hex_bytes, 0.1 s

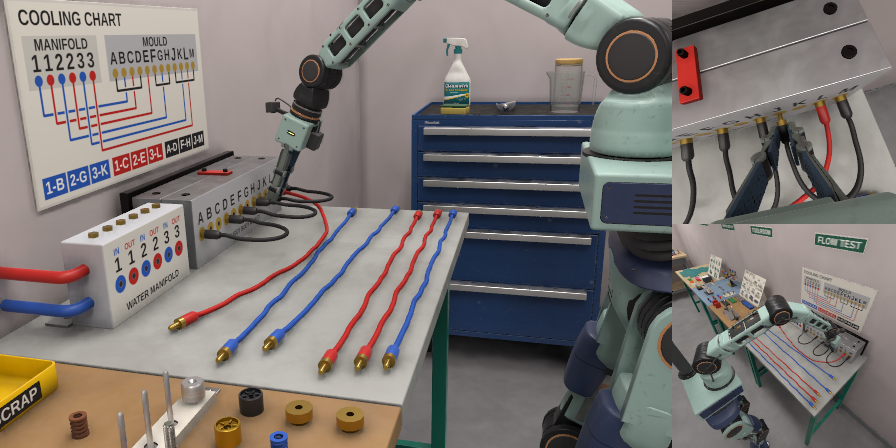R -142 325 1387, -39 91 13, 29 -1 96, 16. Base. Camera 398, -1 28 96, 100 3 0

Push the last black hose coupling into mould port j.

80A806800800800800FFF7FC8017FF
